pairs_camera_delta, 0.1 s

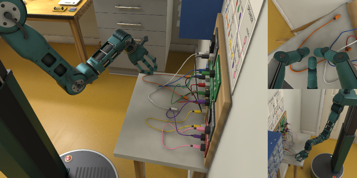R 88 -92 1094, 66 61 44, 21 42 -89, 10, tips 0 -15 154, 10 6 152, -11 6 152. Camera 746, -6 -72 -69

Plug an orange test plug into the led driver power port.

position x=+30 y=-5 z=-16 rotation rx=-2.0 ry=+5.4 rz=-10.4 grip=+6 thumb thumb_x=+0 thumb_y=-2 thumb_z=-1 index index_x=+5 index_y=+3 index_z=+0 middle middle_x=-4 middle_y=+2 middle_z=+0
